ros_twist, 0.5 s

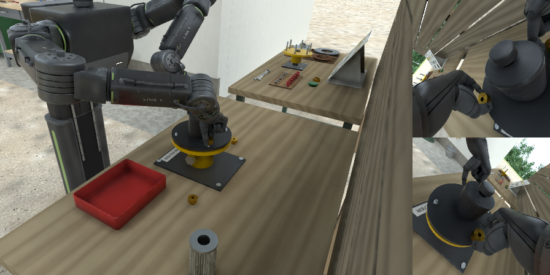R 567 -56 143, 0 -1 -100, -9 100 -1, 11, tips 12 24 104, 13 58 105, 6 37 53, -9 34 48, -18 34 43. L 451 60 142, -1 -1 -100, -68 -74 1, 11, tips 15 -23 104, 13 -57 105, 6 -37 53, -8 -34 48, -18 -34 44. Base. Camera 906 -682 572, -42 75 -51, 86 51 4

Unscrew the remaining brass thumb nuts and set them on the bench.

right_twist: {linear: {x: 0.000, y: 0.003, z: 0.001}, angular: {x: 0.01, y: 0.00, z: 0.27}}
right_gripper: {position: 0.000}
right_thumb: {thumb_x: -0.003, thumb_y: -0.001, thumb_z: -0.001}
right_index: {index_x: 0.000, index_y: 0.000, index_z: 0.000}
right_middle: {middle_x: 0.000, middle_y: 0.000, middle_z: 0.000}
right_ring: {ring_x: 0.000, ring_y: 0.002, ring_z: -0.002}
right_little: {little_x: -0.001, little_y: 0.002, little_z: -0.002}
left_twist: {linear: {x: 0.000, y: 0.000, z: 0.002}, angular: {x: 0.00, y: 0.00, z: 0.28}}
left_gripper: {position: 0.000}
left_thumb: {thumb_x: -0.003, thumb_y: -0.005, thumb_z: -0.001}
left_index: {index_x: 0.000, index_y: 0.002, index_z: 0.001}
left_middle: {middle_x: 0.000, middle_y: 0.000, middle_z: 0.000}
left_ring: {ring_x: -0.002, ring_y: -0.002, ring_z: -0.001}
left_little: {little_x: -0.001, little_y: -0.002, little_z: -0.002}
cmd_vel: {linear: {x: 0.000, y: 0.000}, angular: {z: 0.000}}
